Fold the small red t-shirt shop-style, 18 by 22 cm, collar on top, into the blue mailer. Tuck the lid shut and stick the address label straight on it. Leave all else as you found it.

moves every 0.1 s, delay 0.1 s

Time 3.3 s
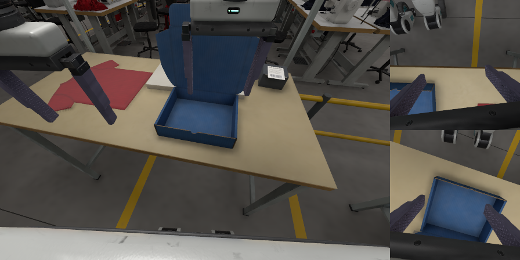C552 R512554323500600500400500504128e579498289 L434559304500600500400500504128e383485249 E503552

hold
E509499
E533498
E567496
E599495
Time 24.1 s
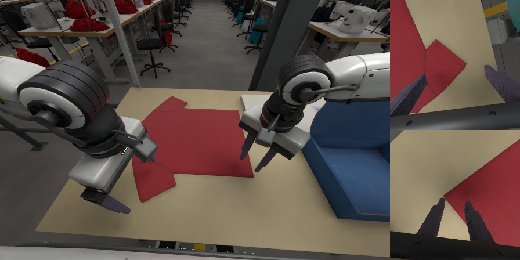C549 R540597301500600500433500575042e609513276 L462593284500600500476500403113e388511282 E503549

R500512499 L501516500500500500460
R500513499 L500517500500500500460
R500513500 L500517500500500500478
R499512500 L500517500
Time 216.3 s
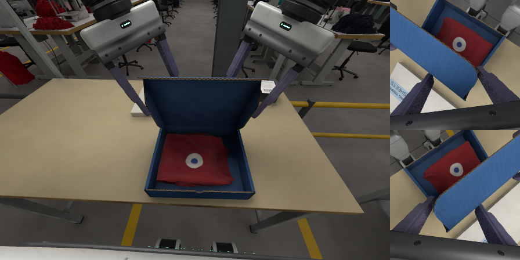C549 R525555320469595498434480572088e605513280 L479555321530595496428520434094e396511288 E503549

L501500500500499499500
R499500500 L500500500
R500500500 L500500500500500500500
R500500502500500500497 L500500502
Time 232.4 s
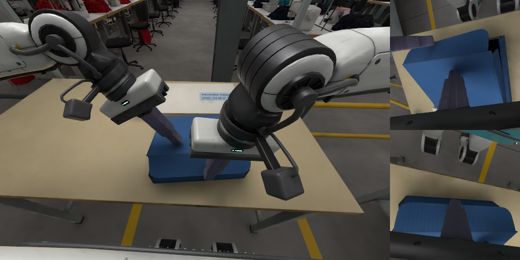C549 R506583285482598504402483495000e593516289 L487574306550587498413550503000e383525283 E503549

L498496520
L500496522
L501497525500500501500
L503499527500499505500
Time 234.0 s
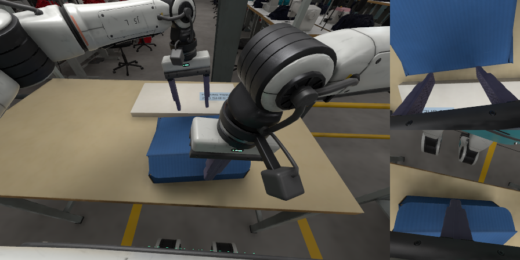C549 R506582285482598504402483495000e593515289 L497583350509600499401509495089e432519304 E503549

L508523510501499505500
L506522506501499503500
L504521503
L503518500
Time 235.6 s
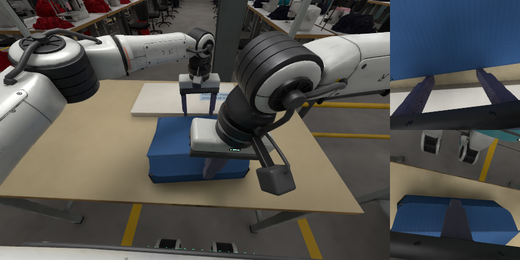C549 R506585287482598504402483495000e592516289 L501599354500600501400500494089e444527305 E503549

R500505506
R500505507
R499505507
R499504507
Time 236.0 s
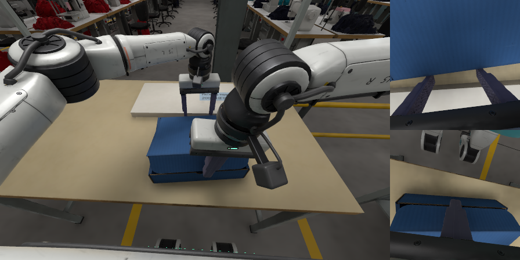C549 R506587289482598504402482495000e592518290 L501599354500600501400500494089e444527305 E503549

R500503506
R500502505
R500501505
hold
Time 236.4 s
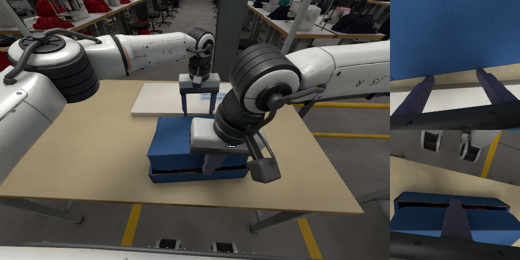C549 R505588290482598504402483495000e592519290 L501599354500600501400500494089e444527305 E503549

hold
hold
L502500499
L504501499
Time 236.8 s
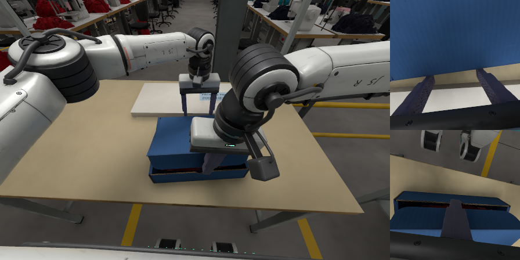C549 R505588291482598504402483495000e592519290 L501599354500600501400500494089e444527305 E503549

R500500502 L508501499
L511500499
L513500499499500499500
L514500499499500497500
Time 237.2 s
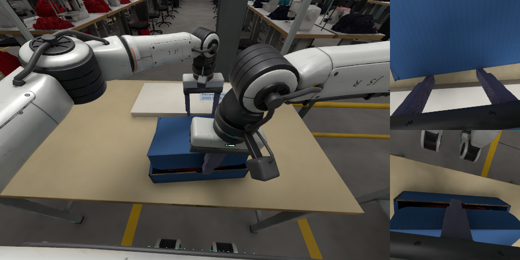C549 R505588291482598504402483495000e592519290 L505599354500600501400500494089e447528305 E503549

L513498499499500495500
L513496499500500492500
L510495499500500490500
L507493499500500488500
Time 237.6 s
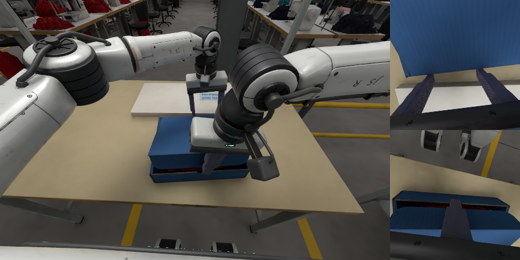C549 R505588291482598504402483495000e592519290 L510598354509600501401509494089e448528305 E503549

L504492499500500486500
L501492499500500485505e466501501
L500492499500500485500
L500492499500500486511
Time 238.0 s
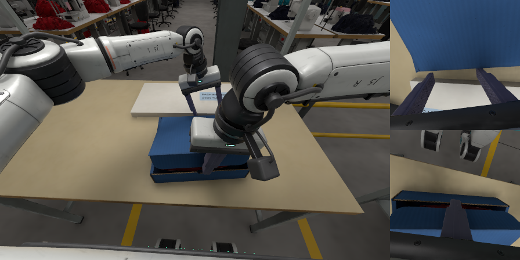C549 R505588291482598504402482495000e592519290 L512595354529596502404529495089e436529306 E503549

L501493498501502487500
L502493497502504489506
L502493495503506491500
L503494494504509494505
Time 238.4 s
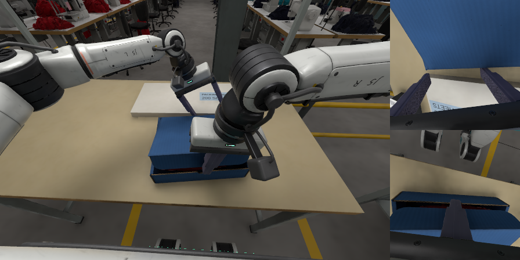C549 R505588291482598504402482495000e592519290 L512591354546589504411546500107e424532305 E503549

L503495492505511497500
L504497492506512499504
L503499491507513500500
L502499490507514500500
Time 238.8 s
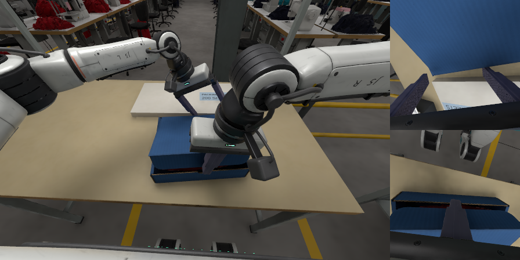C549 R505588291482598504402482495000e592519290 L513590351550587504415548520116e419534304 E503549

L501499490507514501500
L500500490507514501500
L500500490506513501500
L499500491506512501500
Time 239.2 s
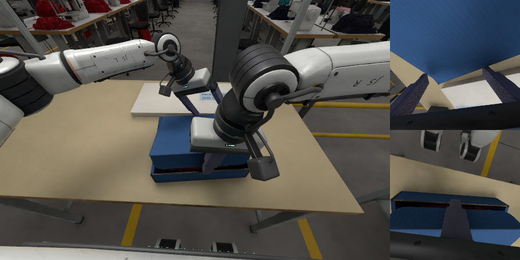C549 R505588291482598504402482495000e592519290 L513590347550587504421544543116e417534303 E503549

L499501492505511500500
L499501494504509500500
L498501495503506501500
L499500497502504501500
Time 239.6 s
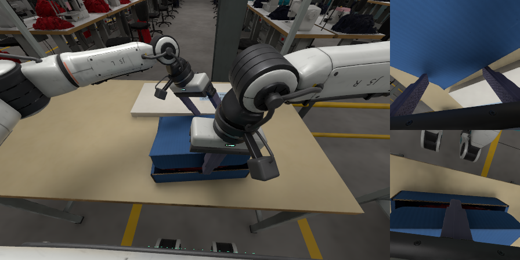C549 R505588291482598504402483495000e592519290 L513590345550586504429539558116e416535303 E503549

hold
hold
L500501498
R499499502
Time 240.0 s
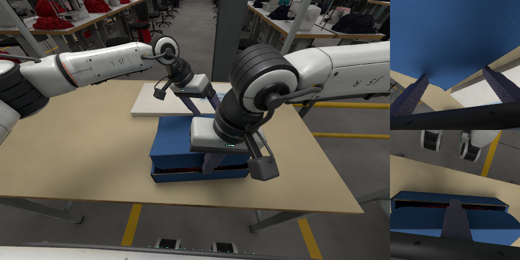C549 R505588291482598504402483495000e592519290 L513591344550587504430538561116e415535303 E503549

R499499503 L500502499
R500500503 L500503499
R500500503 L500504499
L500504498
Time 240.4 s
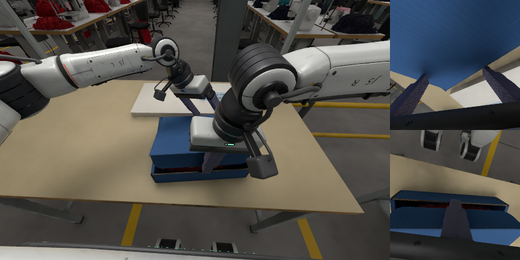C549 R505588292482598504402483495000e592519290 L513591344550587504430538561116e415536303 E503549

R500500503 L500505498499500500503
L500505498
hold
R500499502
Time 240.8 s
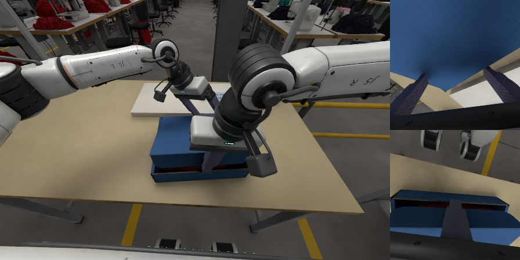C549 R505588292482598504402483495000e592519290 L513592344550586504430538561119e415536303 E503549

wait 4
R500500502
R500501502
R500502501 L501504499
hold
hold
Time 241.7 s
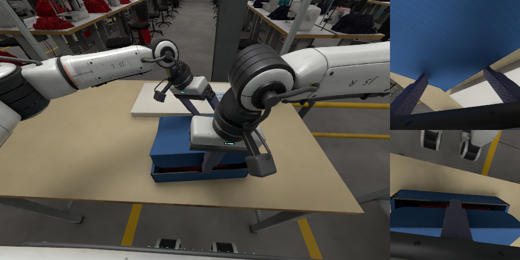C549 R505589292482598504402483495000e592520290 L513592345550586504430538561119e415536303 E503549

R500500502
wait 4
R500501502 L500505499
R500502501
R500503501
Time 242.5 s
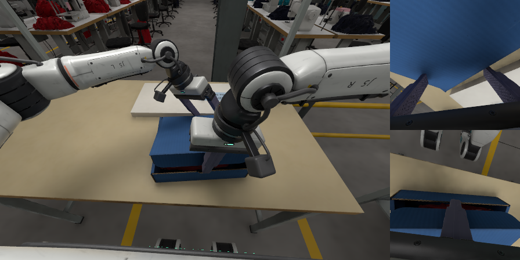C549 R505589292482598504402483495000e592520291 L513592345551586504430538561119e415536303 E503549

R500504501 L500506498
R500504501
R500504501 L500506499
R500503502 L500506499
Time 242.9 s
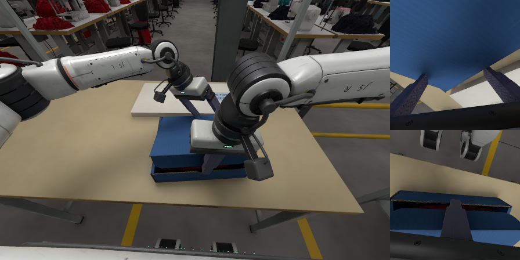C549 R505591292482598504402483495000e592521291 L513592344551586504431538561120e415537303 E503549

R500502502 L500506499
R500502502
R500501501
hold
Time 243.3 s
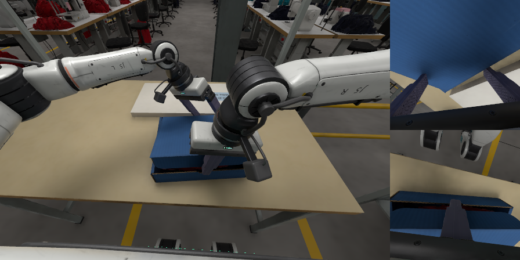C549 R505592292482598504402483495000e592521291 L513593345551586504431538561120e415537303 E503549

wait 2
L500505499
hold
L500506499
L500507499
hold
L500508499
L500509499
L500510499499499502497
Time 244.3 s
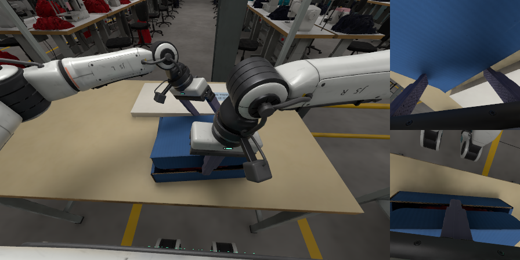C549 R505592292482598504402483495000e592521291 L513593345551586503431539561120e415537303 E503549

hold
L500511498
hold
L500507498
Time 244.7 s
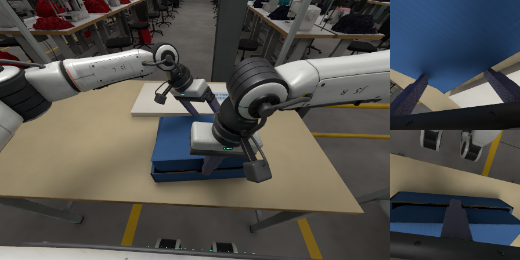C549 R505592292482598504402483495000e592521291 L513594345551586504430539560120e415537303 E503549

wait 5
L500507498
hold
R499499501 L500508498
R499499500 L500509498
hold
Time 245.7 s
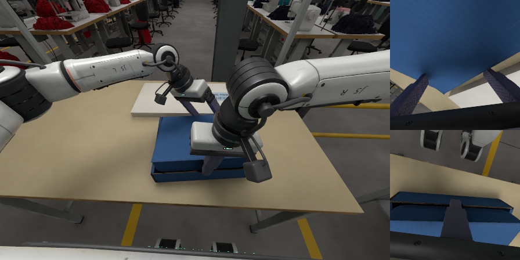C549 R505592292483598504402483495000e592521291 L513594345551586504430539561118e415538303 E503549

R500499501 L500509497
hold
hold
hold
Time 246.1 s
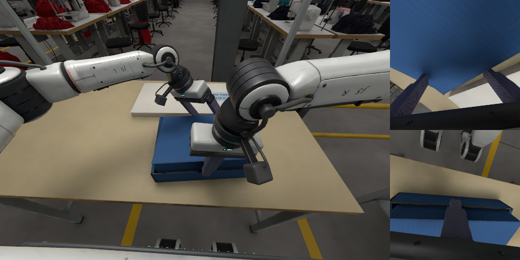C549 R505592291482598504402483495000e592521291 L513595345551586504430538561117e415538303 E503549

R500498499
R500495497
R500493496
R500491495
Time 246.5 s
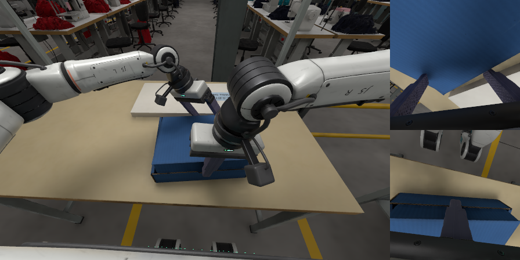C549 R505591291482598504402483495000e592521291 L513595345551586504430539560117e415538303 E503549

R500489495
R500488497
R500487499499499498500
R499486501498499496500e490487501
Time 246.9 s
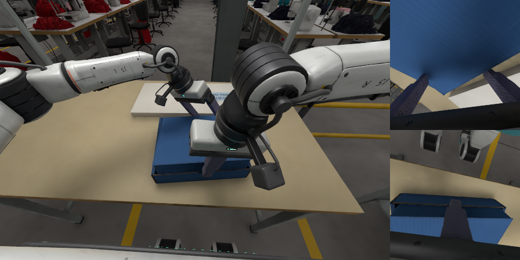C549 R505586289482598505402482495000e592518290 L513595344551586503430539560117e415538303 E503549

R498486504499500496500
R498487506499500496500
R497489508499500495500
R496493511499500495500
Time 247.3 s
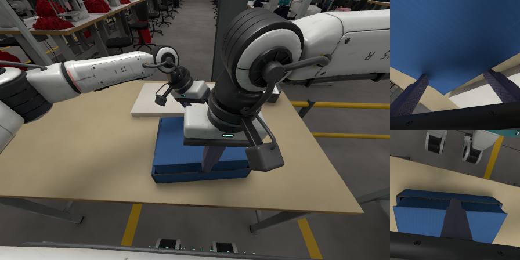C549 R505580290488599503401488495000e588513291 L513595344551586503430539560117e415538303 E503549

R496497512499499496500
R497502512499499496500
R497505510499500496500
R498507508500500497500
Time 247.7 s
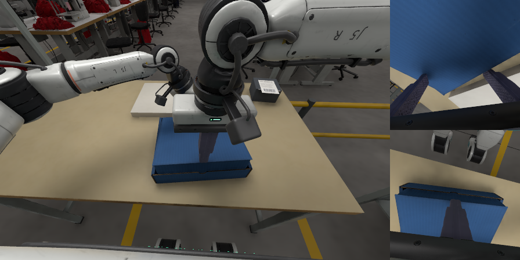C549 R503579295495600501400495494000e581512293 L513595344551586503430539560117e415538303 E503549

R499508505500500498500
R499508503500500498500
R499506501
R500505499 L499506499
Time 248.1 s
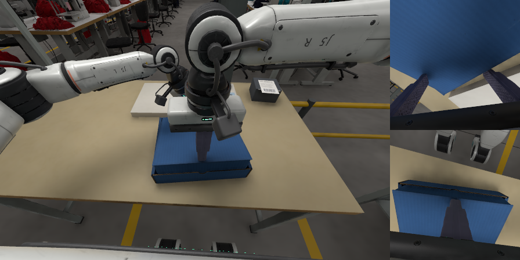C549 R502582297499600500400499494000e578513294 L513595344551586503430539560117e415538303 E503549

R501505499 L498501500
R500505500 L496494502
R500505500 L494487503
R500506499 L492482503
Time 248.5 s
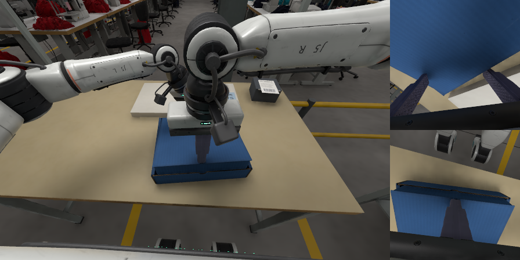C549 R502584297500600500400500494000e577514294 L512594344550586503430539560117e415537303 E503549

R500507499 L489482502
R500507499 L487481500e490487496
R500508499 L484482497499497501500
R500508499 L482483495497494502500
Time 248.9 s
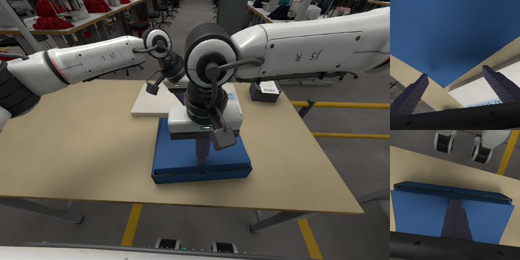C549 R502586296500600500400500494000e578515295 L508586345550587503430538560117e412533301 E503549

R500508499 L480484493496492503500
R500509499 L478485492496491504483
R500508499 L476487489496491504500
R500507500 L476488488495490503465
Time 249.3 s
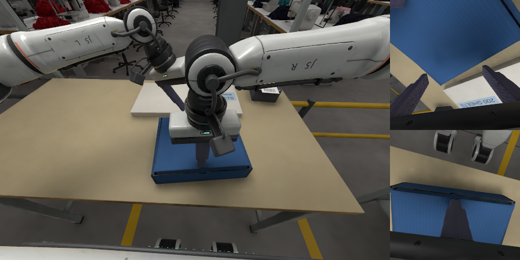C549 R502589296499600500400499494000e577516295 L499579342546589505422538549117e405527298 E503549

R500507500 L475490487495490503500
R500507500 L475491487495490504467
R500506500e498498500 L475492486495490504500
R500505500e498498500 L475493485495491504484
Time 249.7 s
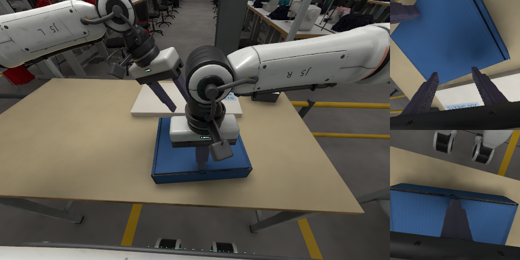C549 R502592296500600500400500494000e577518296 L488574336540591505413536534065e398524294 E503549

R500504500 L475494486496491504500
L476495486496491504485
L477496486495491504500
L478497486495491503486
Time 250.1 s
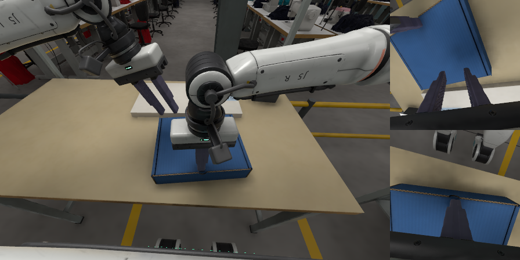C549 R502594296500600500400500494000e577518296 L477571330534594505407533519034e391521288 E503549

L479497486496492503500
L480497487496493503490
L482498488496493503500
L484498489497493503491e491496490
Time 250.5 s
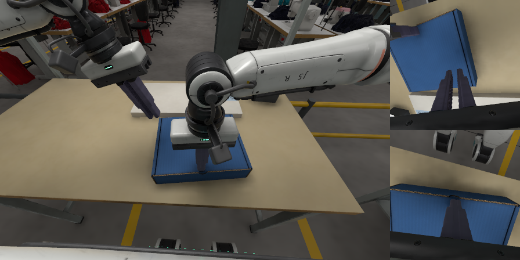C549 R502594296500600500400500494000e577518296 L468570324530595503405530505009e385520283 E503549

L486498491497494502500e492494490
L488499492498496502500e494498493
L493500496499498501500e498499497
Le499500499
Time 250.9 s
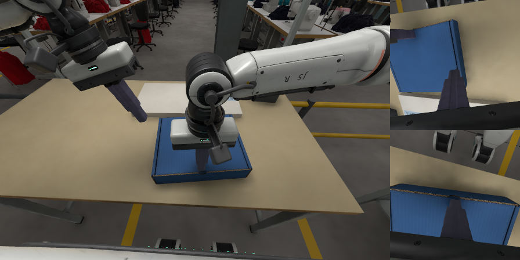C549 R502594296500600500400500494000e577518296 L461569320526596502404526495000e381519279 E503549

L500500500
hold
R500500500
R500495500
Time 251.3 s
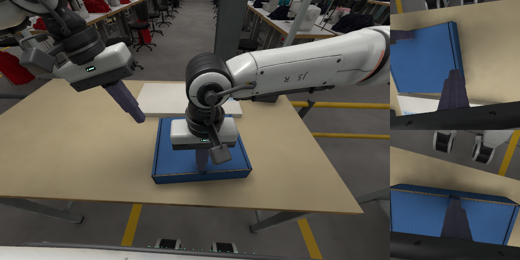C549 R502594296500600500400500494000e577518296 L461569319526596502404526494000e381519278 E503549

R501490501
R503486502500501500500
R504485502501502501500
R505484503503504504500
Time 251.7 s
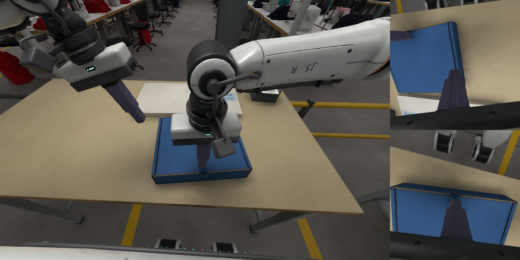C549 R503589296499600501400499495000e578516295 L461569319526596502404526494000e381519278 E503549

R508485504504506505500
R510485506504507505500
R510486506504506505500
R507492504503504503500
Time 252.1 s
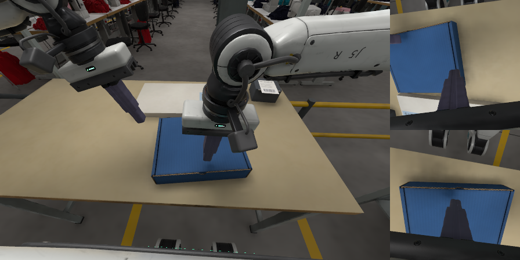C549 R507583299492599507400492503000e586513292 L461569319526596502404526494000e381519278 E503549

R503498501501501501500
hold
R500500500
R501499501500501500500
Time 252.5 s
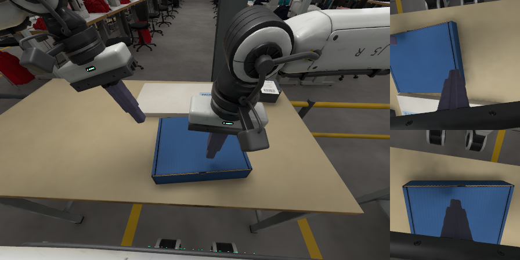C549 R508581299490599509401490505000e590513290 L461569319526596502404526494000e381519278 E503549

R507495504502503503500
R514491508504506505500
R518489510505508506500
R518490511506508507500
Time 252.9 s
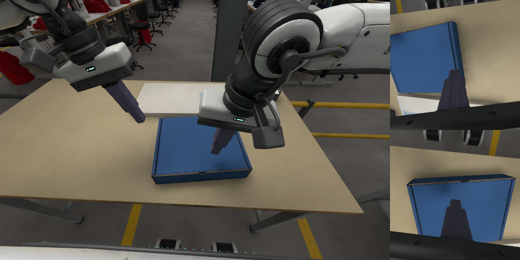C549 R512579301486598513402484511000e595513287 L461569319526596502404526494000e381519278 E503549

R520492512506509507500
R521493512506509507500
R521494513506509507500
R522495514506509507500
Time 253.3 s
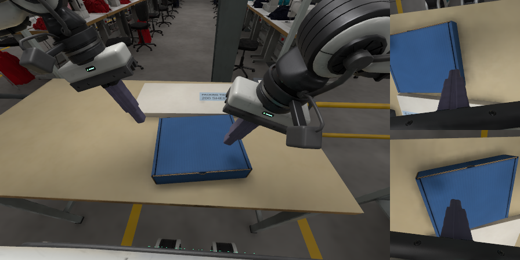C549 R521575307478594525407472522000e608515278 L461569319526596502404526494000e381519278 E503549

R523497514506509507500
R523498514506509508500
R523498515506510508500
R524498516507510508500
